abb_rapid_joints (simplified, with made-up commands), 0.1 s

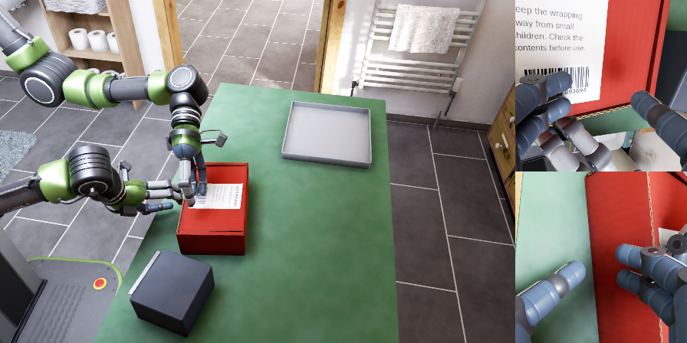R joints -19 3 99 17 -91 0, 559 10 47, 65 46 -61, 67 3 74, 24, tips 0 -21 146, 12 20 147, -12 20 147. L joints -8 22 79 65 -82 98, 622 -13 103, 12 -46 -88, 0 -89 46, 47, tips 0 33 146, 12 -31 147, -12 -31 147. Torso joints 694. Base. Camera 806 -577 737, -6 71 -70, 100 8 0
T_ROB_R: MoveAbsJ [-19.0,3.1,98.5,16.8,-91.2,0.3], v10, fine, tool0;
T_ROB_R: g_MoveTo 23.9;
T_ROB_R: Set_thumb [0.0,-21.3,145.5];
T_ROB_R: Set_index [11.5,19.8,146.7];
T_ROB_R: Set_middle [-11.5,19.6,147.0];
T_ROB_L: MoveAbsJ [-7.7,21.8,78.9,65.5,-81.9,98.1], v10, fine, tool0;
T_ROB_L: g_MoveTo 46.8;
T_ROB_L: Set_thumb [0.0,32.6,145.6];
T_ROB_L: Set_index [11.5,-31.0,146.8];
T_ROB_L: Set_middle [-11.5,-31.4,146.8];
Set_torso [694.0];
Set_base [0.0,0.0,0.0];

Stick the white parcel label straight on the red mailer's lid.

T_ROB_R: MoveAbsJ [-18.3,0.2,105.8,17.0,-95.6,0.8], v300, fine, tool0;
T_ROB_R: g_MoveTo 54.4;
T_ROB_R: Set_thumb [0.0,-36.6,145.5];
T_ROB_R: Set_index [11.5,35.2,146.7];
T_ROB_R: Set_middle [-11.5,35.0,146.9];
T_ROB_L: MoveAbsJ [-5.9,22.8,79.8,66.0,-84.3,99.3], v80, fine, tool0;
T_ROB_L: g_MoveTo 61.2;
T_ROB_L: Set_thumb [0.0,37.1,145.6];
T_ROB_L: Set_index [11.5,-35.0,146.8];
T_ROB_L: Set_middle [-11.5,-47.6,147.9];
Set_base [0.0,-0.1,0.0];
